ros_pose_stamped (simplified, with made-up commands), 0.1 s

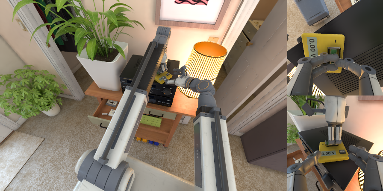R 615 79 426, 60 73 -34, 79 -59 13, 69, tips 0 -44 145, 12 43 146, -12 42 146. L 667 162 389, 0 1 -100, 47 88 1, 0, tips 0 7 126, 12 -1 125, -12 -1 125. Camera 32 27 883, 61 23 -75, 36 -93 0
right_pose: {position: {x: 0.6147, y: 0.0795, z: 0.4261}, orientation: {x: -0.715, y: -0.400, z: -0.534, w: 0.208}}
right_gripper: {position: 0.0693}
right_thumb: {thumb_x: 0.0000, thumb_y: -0.0439, thumb_z: 0.1450}
right_index: {index_x: 0.0115, index_y: 0.0425, index_z: 0.1461}
right_middle: {middle_x: -0.0115, middle_y: 0.0424, middle_z: 0.1465}
left_pose: {position: {x: 0.6669, y: 0.1615, z: 0.3891}, orientation: {x: 0.243, y: 0.970, z: 0.003, w: 0.001}}
left_gripper: {position: 0.0000}
left_thumb: {thumb_x: 0.0000, thumb_y: 0.0071, thumb_z: 0.1259}
left_index: {index_x: 0.0115, index_y: -0.0008, index_z: 0.1252}
left_middle: {middle_x: -0.0115, middle_y: -0.0005, middle_z: 0.1253}

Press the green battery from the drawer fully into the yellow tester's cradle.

right_pose: {position: {x: 0.6154, y: 0.0796, z: 0.4259}, orientation: {x: -0.716, y: -0.400, z: -0.534, w: 0.209}}
right_gripper: {position: 0.0697}
right_thumb: {thumb_x: 0.0000, thumb_y: -0.0437, thumb_z: 0.1450}
right_index: {index_x: 0.0115, index_y: 0.0423, index_z: 0.1461}
right_middle: {middle_x: -0.0115, middle_y: 0.0422, middle_z: 0.1465}
left_pose: {position: {x: 0.6683, y: 0.1642, z: 0.3755}, orientation: {x: 0.243, y: 0.970, z: 0.004, w: -0.002}}
left_thumb: {thumb_x: 0.0000, thumb_y: 0.0082, thumb_z: 0.1284}
left_index: {index_x: 0.0115, index_y: -0.0036, index_z: 0.1297}
left_middle: {middle_x: -0.0115, middle_y: -0.0053, middle_z: 0.1299}
